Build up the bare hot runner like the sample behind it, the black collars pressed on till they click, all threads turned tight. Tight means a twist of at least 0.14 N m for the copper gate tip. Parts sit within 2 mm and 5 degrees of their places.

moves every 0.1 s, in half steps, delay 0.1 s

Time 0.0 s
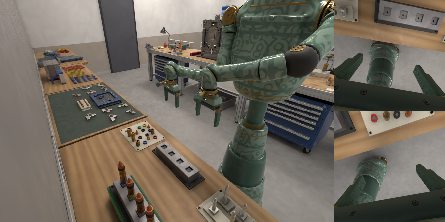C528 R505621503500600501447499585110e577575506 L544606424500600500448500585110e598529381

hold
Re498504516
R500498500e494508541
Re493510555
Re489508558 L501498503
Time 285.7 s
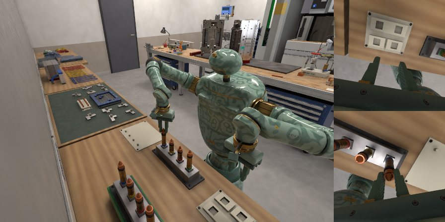C528 R492635443500600500414500551021e481557511 L558621357500600500443500582040e628585349

R499506502500608500500e509486497
R499506502498610499500e501500498
R499506502498610499500e497504501
R499506502500610500500e504496498
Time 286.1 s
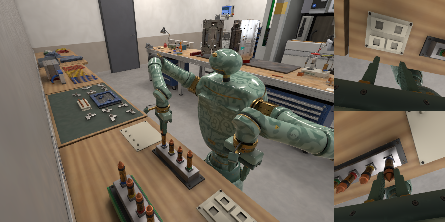C528 R492635443500600500467500594021e483555510 L558621357500600500443500582040e628585349

R499506502500602500510
R499506502500566500508
hold
hold
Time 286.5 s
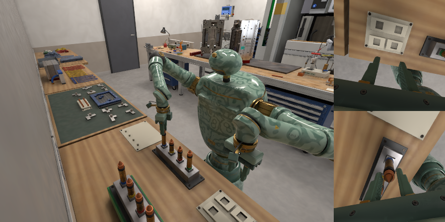C528 R492635443500600500534500594031e485552509 L558622357500600500443500582040e628585349

hold
hold
hold
R502498501500454500500
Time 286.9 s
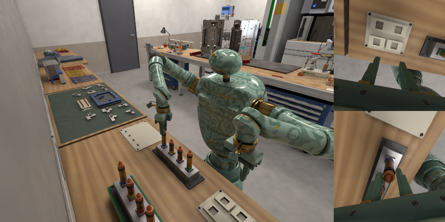C528 R492635443500600500535500594029e485552509 L558621357500600500443500582040e628585349

R502498501500408500500
R500500500500390500500
R500500500500390500500
R502500501500388500500
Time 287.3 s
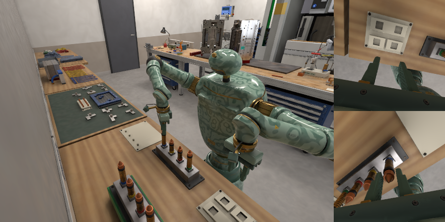C528 R492635443500600500472500596029e480558511 L558621357500600500443500582040e628585349

R502500501500388500500
R500500500500390500500
R500498500502390501500
R500498500501388503500
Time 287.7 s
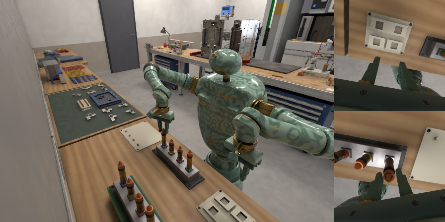C528 R492635443500600500410500544029e475568512 L558621357500600500443500582040e628585349

R503500499500388500500
R502500501500390500500
R502500501500390500500
R502498501500390500500
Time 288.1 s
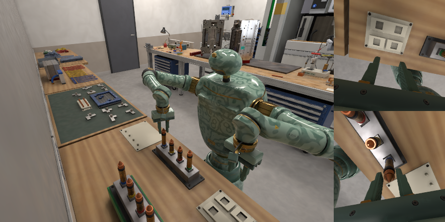C528 R492635443500600500407500463029e472577512 L558621357500600500443500582040e628585349

R500498500500388500500
R500500500499388502500
R502500501499390502500
R502500501501390503500
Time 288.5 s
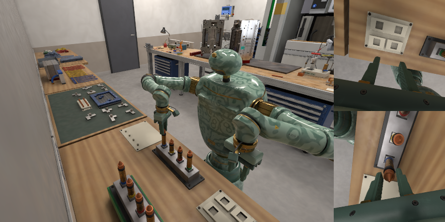C528 R492635443500600500465500406029e470586512 L558621357500600500443500582040e628585349

R502498501502390501500
R502498501500390500500e499548487
R500500500500390500500
R500500500499388502500
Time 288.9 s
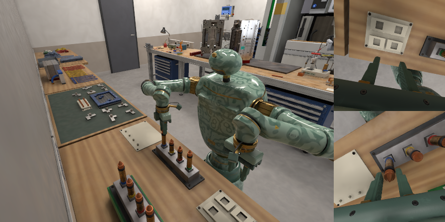C528 R492635443500600500546500411029e469595510 L558621357500600500443500582040e628585349

R502500501499388502500
R502500501500390500500e502514494
R502500501502390501500e500496500
R500498500499390502500e500494500
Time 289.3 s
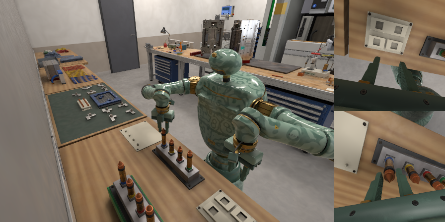C528 R492635443500600500597500474029e469602508 L558621357500600500443500582040e628585349

R502498501500396500500e499498502
R501498503500434500500
R500498500500476500500
hold
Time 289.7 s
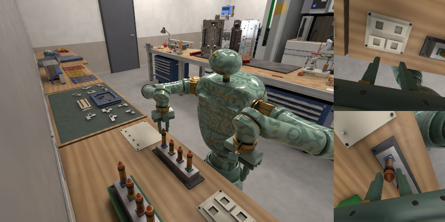C528 R492635443500600500594500533029e469601508 L558622357500600500443500582040e628585349

R502500501500500500471
hold
hold
hold
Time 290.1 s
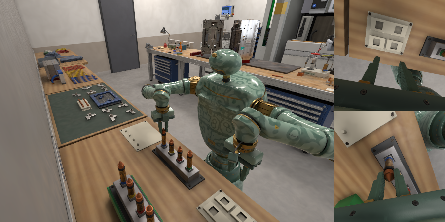C528 R492635443500600500594500534021e469601508 L558621357500600500443500582040e628585349

R500500500500508500500
R500500500500548500500
R502500501500588500500
R502500501500608500500
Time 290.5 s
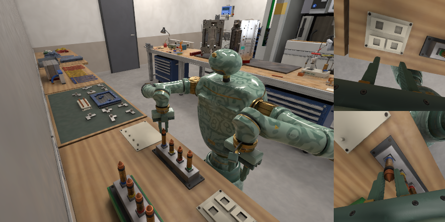C528 R492635443500600500599500510021e469600508 L558621357500600500443500582040e628585349

R500500500500610500500
R500500500500610500500
R502500501500610500500
R502500501500612500500
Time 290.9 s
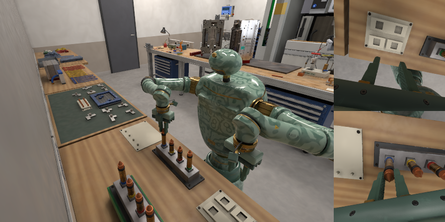C528 R492635443500600500575500434021e469590510 L558621357500600500443500582040e628585349

R500500500498612499500
R499500502498610499500
R499500502500610500500
R500502500500612500500
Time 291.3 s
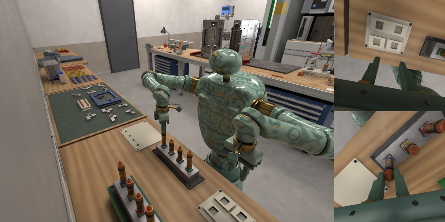C528 R492635443500600500502500400021e471581512 L558621357500600500443500582040e628585349

R500502500500612500500
R499502502500610500500
R499502502500610500500
R502502501500612500500
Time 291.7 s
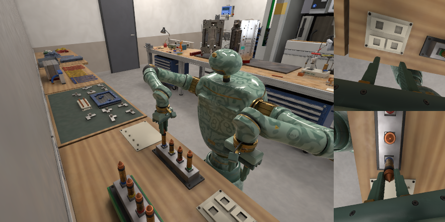C528 R492635443500600500427500432021e473572512 L558621357500600500443500582040e628585349

R502502501500612500500
R499502502500610500500
R499502502500610500500
R499502502500610500500
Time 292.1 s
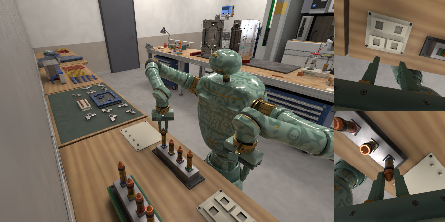C528 R492635443500600500400500508021e478563512 L558621357500600500443500582040e628585349

R499502502500612500500
R501502503500612500500e518474495
R501502503500610500500e507490497
R499502502500610500500e499502497
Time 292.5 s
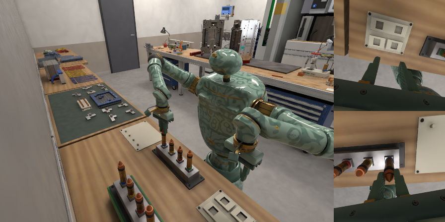C528 R492635443500600500447500585021e483555510 L558621357500600500443500582040e628585349

R500502500500612500500e497506498
R500502500500612500500e497504501
R501504503500610500500
R501504503500610500500
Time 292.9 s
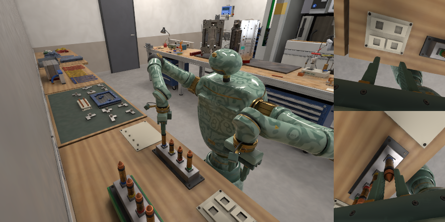C528 R492635443501600500518500598021e482555510 L558621357500600500443500582040e628585349

R502504501500602500510
R500504500502566501509e518480491
R500500500
hold
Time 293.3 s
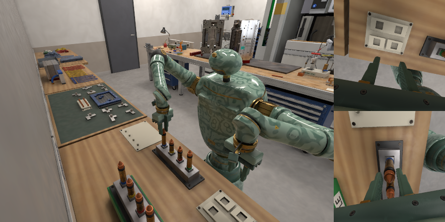C528 R492636443500600500570500571030e488549508 L558622357500600500443500582040e628585349

hold
hold
hold
R502500501500454500500
R502500501500408500500
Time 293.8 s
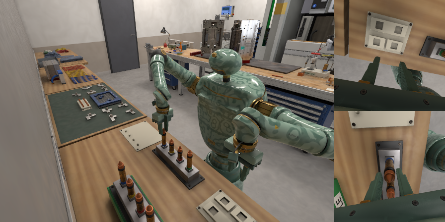C528 R492635443500600501567500574030e488549508 L558621357500600500443500582040e628585349

R499498502500392500500
R500498500500390500500
R502500501500390500500
R502500501500390500500
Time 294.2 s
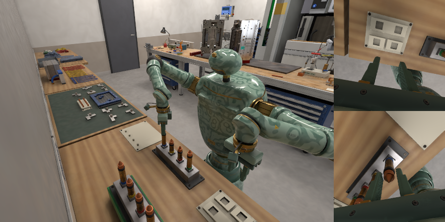C528 R492635443500600500493500600030e481557511 L558621357500600500443500582040e628585349

R500500500500390500500
R500500500500390500500
R500498500500390500500
R502498501500390500500
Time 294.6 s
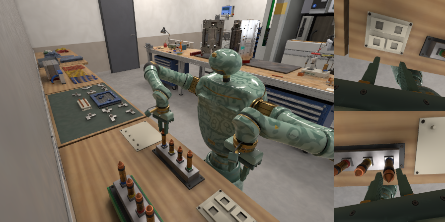C528 R492635443500600500422500563030e475567512 L558621357500600500443500582040e628585349

R502500501500390500500
R502500501502390501500
R500500500501390503500
R500500500499390502500
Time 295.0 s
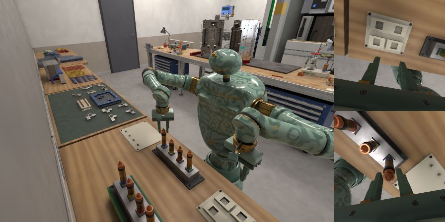C528 R492635443500600500401500485030e472576512 L558621357500600500443500582040e628585349

R502500501500392500500
R502498501500390500500
R503498499500390500500
R502500501502390501500
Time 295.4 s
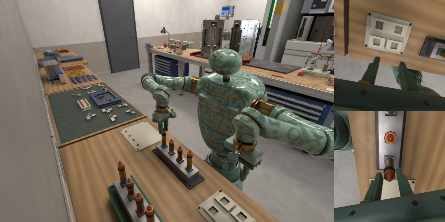C528 R492635443500600500444500417030e470585512 L558621357500600500443500582040e628585349

R502500501501390503500
R500500500499390502500e498546489
R500500500500390500500
R500500500500392500500
